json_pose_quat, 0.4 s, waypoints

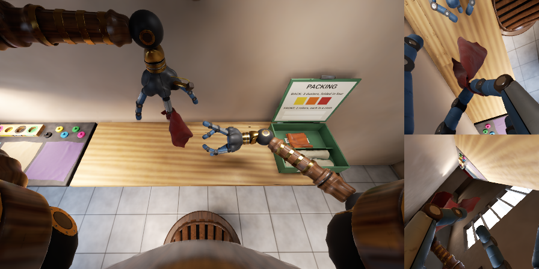R 512 -20 203, 0 99 -15, -100 0 0, 31, tips 0 -25 179, 146 0 158, 0 25 178, -146 0 157. L 540 135 412, 0 -1 -100, -93 -36 0, 0, tips 0 11 175, 115 0 177, 0 -9 174, -116 0 177. Base. Head 0 56. Camera 107 -1 872, 56 0 -83, 0 -100 0
{"right": {"position": [0.512, -0.020, 0.203], "rotation": [0.461, -0.536, 0.537, 0.461], "gripper": 0.031, "thumb": [0.000, -0.025, 0.179], "index": [0.146, 0.000, 0.158], "middle": [0.000, 0.025, 0.178], "ring": [-0.146, 0.000, 0.157]}, "left": {"position": [0.540, 0.135, 0.412], "rotation": [0.002, 0.824, -0.566, 0.003], "gripper": 0.000, "thumb": [0.000, 0.011, 0.175], "index": [0.115, 0.000, 0.177], "middle": [0.000, -0.009, 0.174], "ring": [-0.116, 0.000, 0.177]}, "base": [0.000, 0.000, 0.000], "head": [-0.001, 0.978]}

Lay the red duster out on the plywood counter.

{"right": {"position": [0.505, -0.005, 0.201], "rotation": [0.481, -0.519, 0.519, 0.480], "gripper": 0.030, "thumb": [0.000, -0.026, 0.179], "middle": [0.000, 0.026, 0.178]}, "left": {"position": [0.546, 0.136, 0.418], "rotation": [0.003, 0.759, -0.652, 0.001], "thumb": [0.000, -0.003, 0.167], "middle": [0.000, 0.012, 0.161]}}
